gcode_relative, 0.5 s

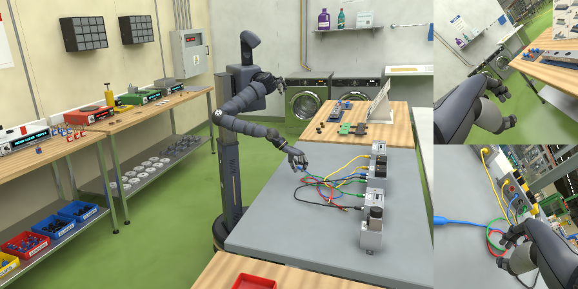R 78 -589 55, 1 -29 -96, 82 -54 17, 21, tips 15 29 125, 23 65 125, 6 65 125, -10 40 67, -22 39 59. L 489 408 244, 32 14 -94, -81 -47 -35, 33, tips 15 -23 124, 23 -71 125, 6 -70 126, -10 -40 66, -21 -39 59. Base. Camera -712 -2030 778, 24 91 -33, 96 -28 -8

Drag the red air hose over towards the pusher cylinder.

T1 G91 G1 X-3.9 Y-12.5 Z-19.6 A13.7 B0.7 C1.3 S20.8
T2 G91 G1 X0.0 Y0.0 Z0.0 A0.0 B0.0 C0.0 S32.4
